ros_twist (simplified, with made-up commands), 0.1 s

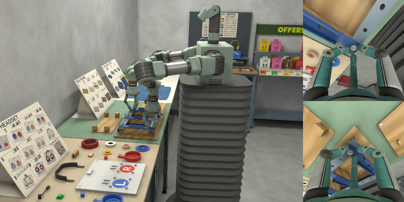R 508 -220 66, 0 0 -100, -99 -16 0, 23, tips 0 -21 147, 16 9 147, -14 12 146. L 356 110 66, 1 0 -100, -53 -85 0, 23, tips 0 22 147, 14 -13 146, -16 -9 146. Base. Camera 276 1729 702, 5 -96 -29, -100 -6 1

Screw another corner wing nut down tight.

right_twist: {linear: {x: -0.004, y: 0.001, z: 0.001}, angular: {x: 0.00, y: -0.05, z: -0.91}}
right_gripper: {position: 0.008}
right_thumb: {thumb_x: 0.000, thumb_y: 0.014, thumb_z: -0.007}
right_index: {index_x: 0.000, index_y: 0.000, index_z: 0.000}
right_middle: {middle_x: 0.000, middle_y: 0.000, middle_z: 0.000}
left_twist: {linear: {x: 0.009, y: -0.008, z: -0.001}, angular: {x: -0.02, y: 0.01, z: -0.87}}
left_gripper: {position: 0.021}
left_thumb: {thumb_x: 0.000, thumb_y: 0.000, thumb_z: 0.000}
left_index: {index_x: 0.010, index_y: 0.006, index_z: 0.003}
left_middle: {middle_x: 0.000, middle_y: 0.000, middle_z: 0.000}
cmd_vel: {linear: {x: 0.000, y: 0.000}, angular: {z: 0.00}}
